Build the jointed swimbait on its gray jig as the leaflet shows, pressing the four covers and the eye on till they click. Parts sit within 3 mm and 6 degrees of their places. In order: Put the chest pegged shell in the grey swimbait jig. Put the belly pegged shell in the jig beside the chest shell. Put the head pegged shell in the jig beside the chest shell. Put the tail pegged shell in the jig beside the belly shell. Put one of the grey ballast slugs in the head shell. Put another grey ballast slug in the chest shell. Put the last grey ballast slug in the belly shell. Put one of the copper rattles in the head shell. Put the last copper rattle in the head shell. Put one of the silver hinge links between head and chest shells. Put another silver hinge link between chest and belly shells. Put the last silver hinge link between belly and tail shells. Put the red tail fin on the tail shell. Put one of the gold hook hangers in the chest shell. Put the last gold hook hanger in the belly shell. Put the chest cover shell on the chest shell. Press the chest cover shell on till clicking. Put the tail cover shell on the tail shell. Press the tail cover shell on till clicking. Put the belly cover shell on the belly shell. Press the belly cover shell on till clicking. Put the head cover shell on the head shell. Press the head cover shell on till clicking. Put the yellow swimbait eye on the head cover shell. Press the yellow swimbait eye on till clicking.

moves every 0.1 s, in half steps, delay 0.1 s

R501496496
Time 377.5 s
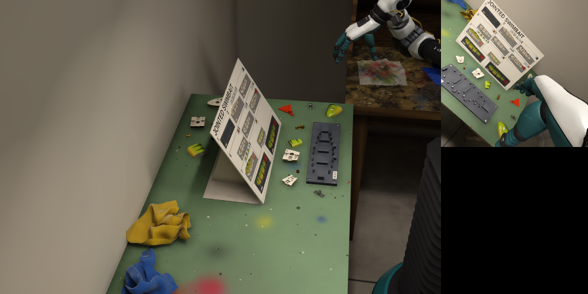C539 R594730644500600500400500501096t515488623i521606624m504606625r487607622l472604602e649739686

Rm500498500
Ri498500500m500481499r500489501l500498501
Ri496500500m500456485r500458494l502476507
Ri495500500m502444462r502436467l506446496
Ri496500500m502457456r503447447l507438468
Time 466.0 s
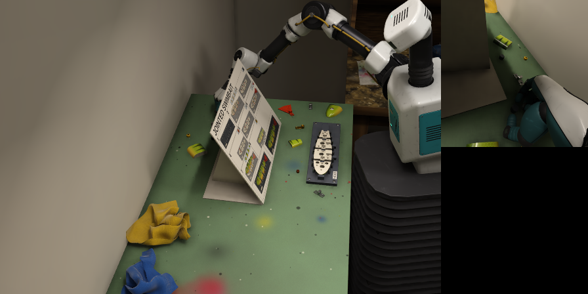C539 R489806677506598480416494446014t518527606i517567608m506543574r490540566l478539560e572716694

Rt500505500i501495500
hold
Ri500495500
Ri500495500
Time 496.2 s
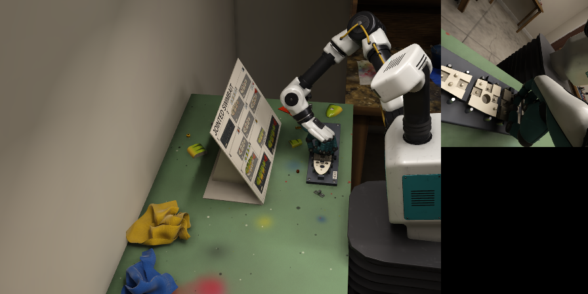C539 R565799607496598479590494456003t517533606i519558608m506544566r490541559l478540554e601706645

Rt500501499i500497499
Ri500499500
Rt500499500i500501500
Rt500496501i500503500
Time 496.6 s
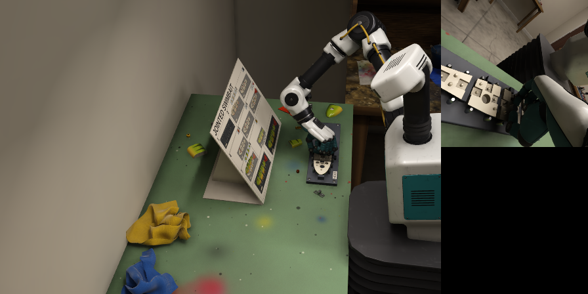C539 R565799607496598479590494456003t517533606i518558608m506544566r490541559l478540554e601706645

Rt500494501i500505500
hold
Rt500497500
hold
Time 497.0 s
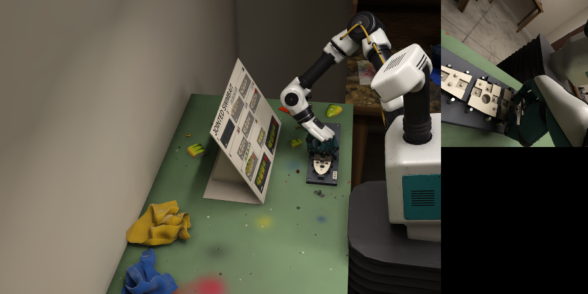C539 R565799607496598479590494456011t517528607i518563608m506544566r490541559l478540554e601706645

Rt500499499
R500492497
R503484497
R503472497t500502500i499501499m500500503r500500502l500500502
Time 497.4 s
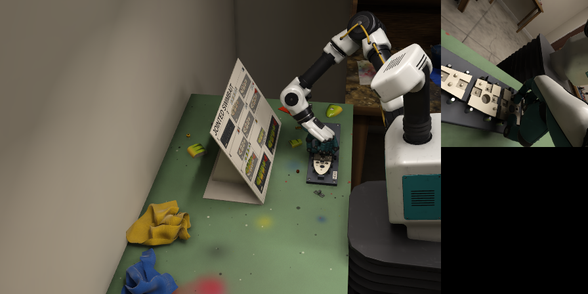C539 R565798607496598479590494456012t517527606i518563608m506544566r490541559l478540554e601706645

R501462499m500500505r500499504l500499504
R501456499m500500506r500499505
R501456499m500500505r500499504l501499503
R501470496r500500502
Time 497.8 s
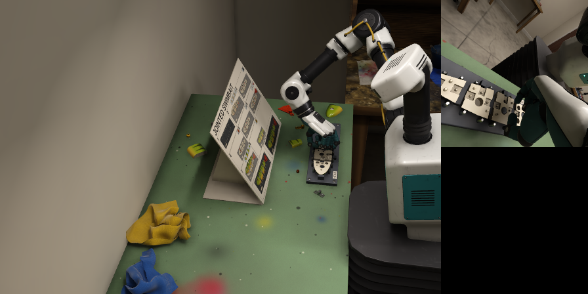C539 R565791607496598479590495456010t517529606i518564607m506543572r490540563l478539557e606704645

Rr500500502l501500502
R501496499500498500500
hold
hold
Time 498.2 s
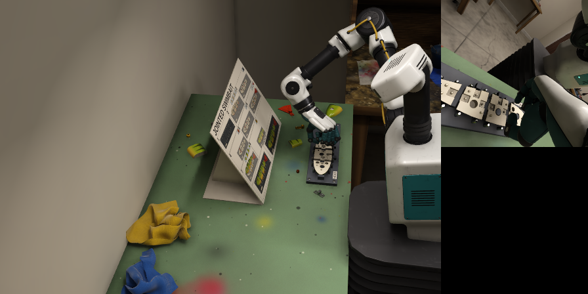C539 R565789607496598479590494457010t517529606i518565607m506543574r490540566l479539560e606704645

R492492512501514499500t500497500i500503500m500500501
R481486529501530496500
R470484549501544496500t500498500i500502500
R463482562503554494500
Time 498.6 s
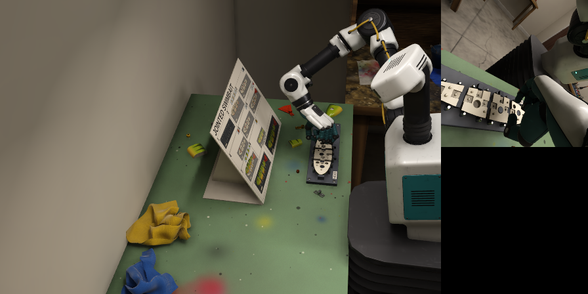C539 R562787611495598480583493445014t517527606i518567607m506543574r490540566l479539560e610708647

R463484567503558494500
R465484572504558496500
R468486574504558496500
R472488576503558494500
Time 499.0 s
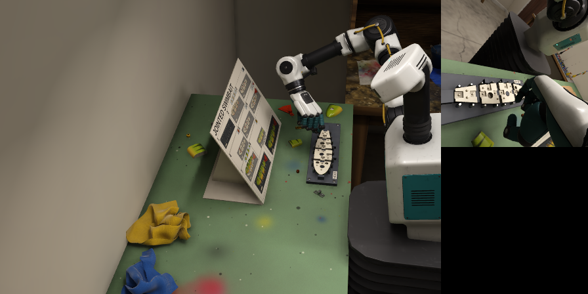C539 R554784627491598485553492416014t518527606i518567608m506543574r490540566l479539560e616716650

R475490576503558494500
R476490577503558494500
R479490577503558494500
R481492578500558494500
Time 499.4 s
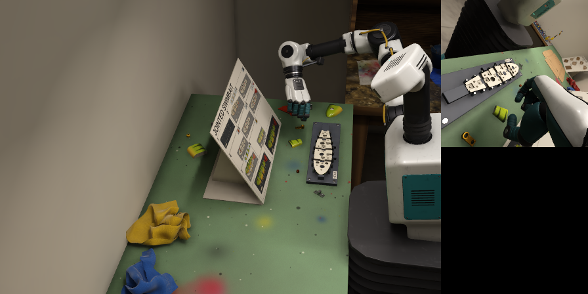C539 R549783644490599489513491401014t518527606i518567608m506543574r490540566l479539560e619722652

R481492578500558494500
R481494575500558494500
R478494573500558497500
R476494568500556497500
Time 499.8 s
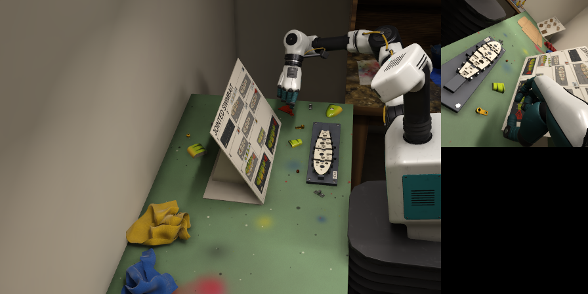C539 R544782661491599492470490405014t518527606i518567608m506543574r490540566l479539560e619724652

R473494563501554496500
R467494560503554494500
R465498557504552496500
R460498556504554496500
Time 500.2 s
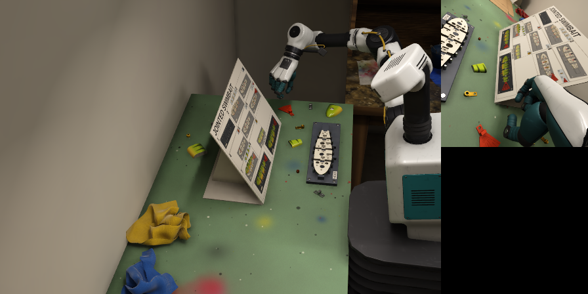C539 R538782675492600496435492424014t518527606i518567608m506543574r490540566l479539560e616723652

R457500553504556496500
R456502552504558496500
R457504548501558496500
R456504546500558497500
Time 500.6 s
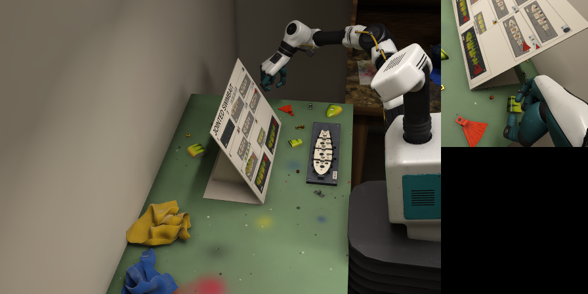C539 R529783687495600500410496456014t518527606i518567608m506543574r490540566l479539560e610721651

R456508543500558500500
R456514541500558503500
R458524538500556503500
R464534535499550504500
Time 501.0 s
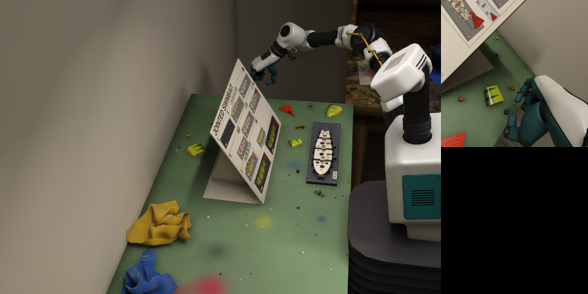C539 R519786697495600500400495498014t518527606i518567608m506543574r490540566l479539560e603720650

R476542522499534504500
R490544510500520503500
R500528500
hold
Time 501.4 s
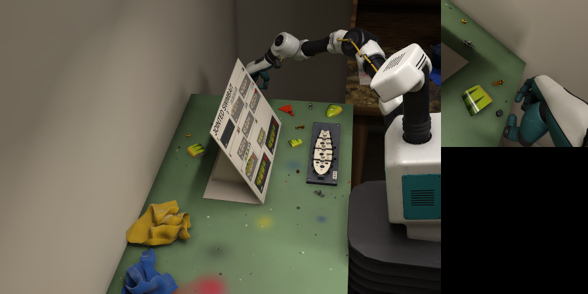C539 R514795703494600500402494520014t518527606i518567608m506543574r490540566l479539560e598723650

hold
hold
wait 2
R503494494
hold
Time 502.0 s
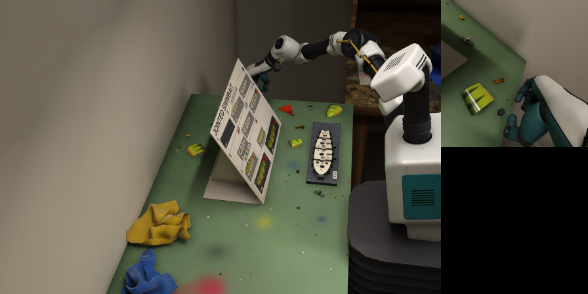C539 R514796702493600501402493520014t518527606i518567608m506543574r490540566l479539560e599722650

hold
R504494496
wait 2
R501506493
R501516490501500499500
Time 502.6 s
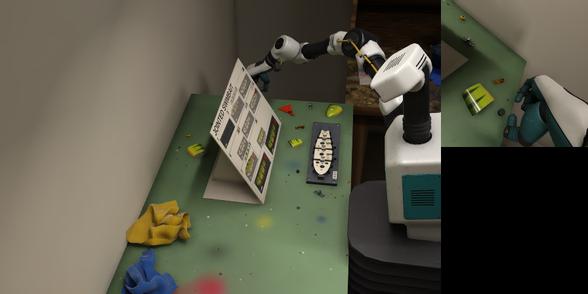C539 R514795702493600501402493520014t518527606i518567608m506543574r490540566l479539560e599722650

R501526490
R500528492
R501528493
R501522496
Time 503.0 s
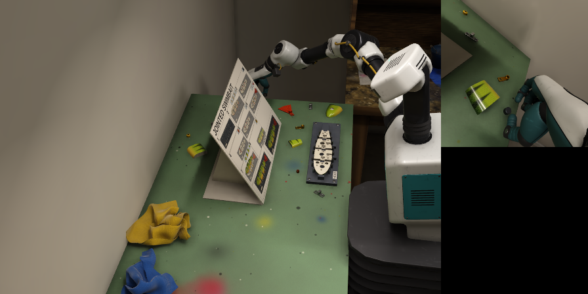C539 R514802701494600501402494520014t518527606i518567608m506543574r490540566l479539560e597724650

R503516494
R501510496
hold
R503496497
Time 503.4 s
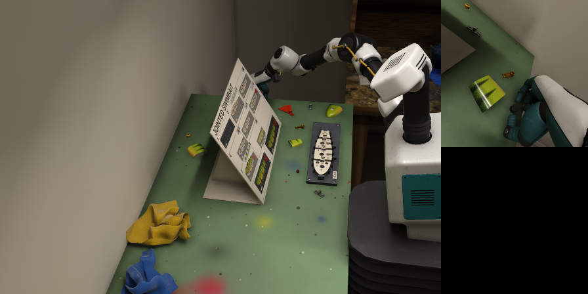C539 R514806701494600501402494520014t518527606i518567608m506543574r490540566l479539560e595725649

hold
Rt500505500i500495500
hold
hold
Ri501495500
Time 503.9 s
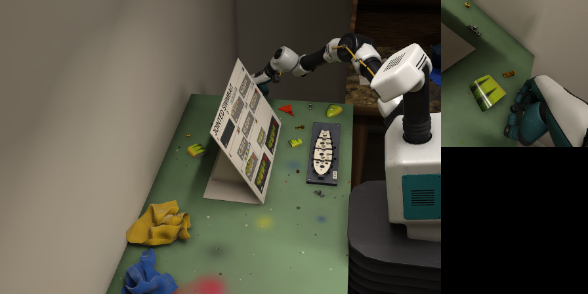C539 R514806701494600501402494520008t518531606i518563608m506543574r490540566l479539560e596725649

Rt500501500i501495500
Rt500497500
Rt500496500i500495500
Rt500501499i500499499m500500499
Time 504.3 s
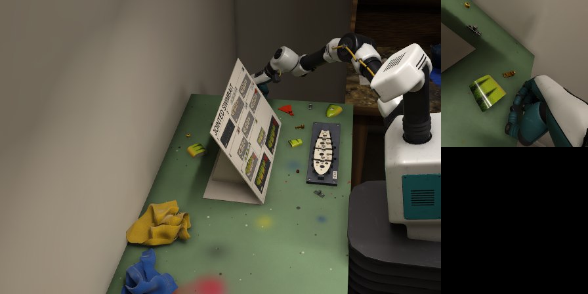C539 R514806701494600501402494520006t517531606i519559608m506543574r490540566l479539560e596725649

Rt500504499i500498498m500500497r500500497l500500498
hold
Ri500498499m500500497r500500497l501500497
Ri500497499m500500497r500500497l501500497
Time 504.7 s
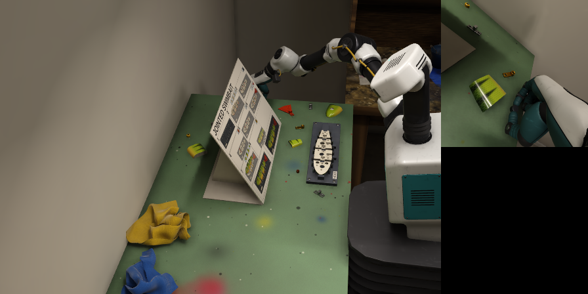C539 R514806701494600501402494520004t518533606i518558607m507544572r490540564l479539558e596725649

R503492497m500500497r500500497
R503486497m500500497l500500498
R503474497m500500497r500501498l500501498
R504462496
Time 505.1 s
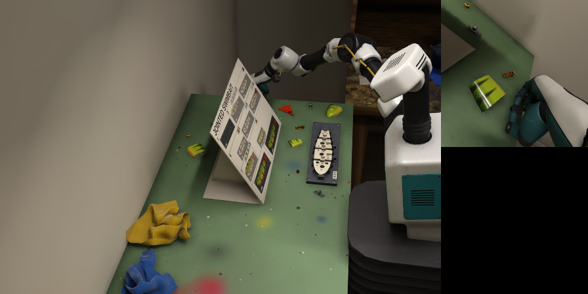C539 R514805701494600501402494520003t518533606i518558607m507544568r490540561l479539555e596725649

R503456494
R503452494
R503460497
R503476497
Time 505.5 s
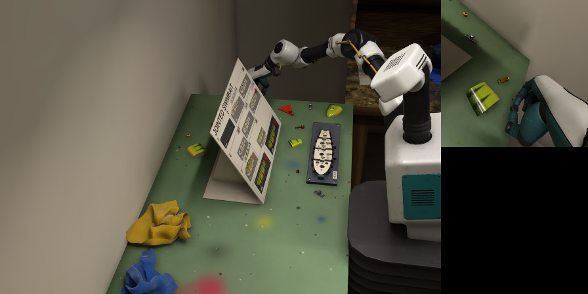C539 R514797701494600501402494520003t518533606i518558607m507544567r490541560l479540554e599722650

hold
hold
hold
R504470493501496499500
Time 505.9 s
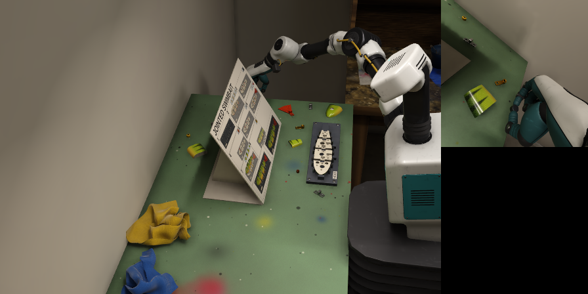C539 R514795701494600501402494520003t518533606i518558607m507544567r490541560l479540554e599722650

R508448488501490499500
R523446475501474496500
R540464461501458493500
R547476454501448493500
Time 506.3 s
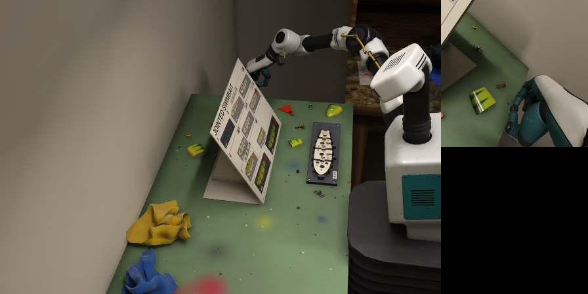C539 R518787697497600502400497502003t518533606i518558607m507544567r490541560l479540554e604719650

R548484449500446494500
R548488447500444497500
R547488448500442500500
R548488449500442500500
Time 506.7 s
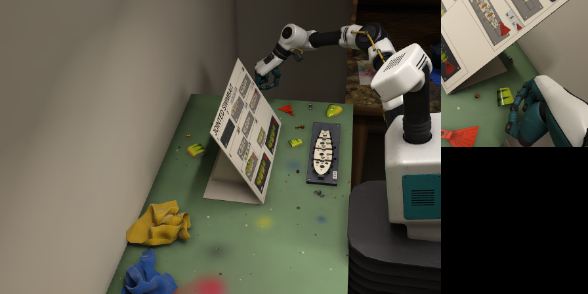C539 R527785687498600502407499463003t518533606i518558607m507544567r490541560l479540554e611720651

R550488448500444500500
R547490448500446500500
R544490448499446501500
R543490447497446500500
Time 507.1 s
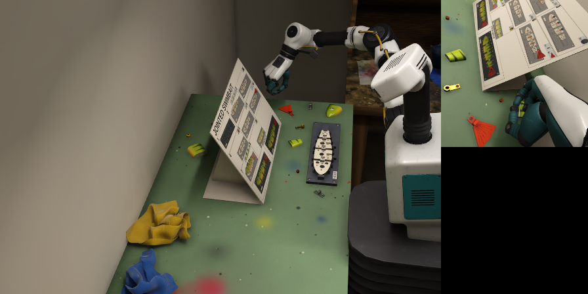C539 R536783677497600502429499430003t518533606i518558607m507544567r490541560l479540554e616722652

R541492445499446499500
R540494444499448499500
R537494441499446499500
R534496436499444499500
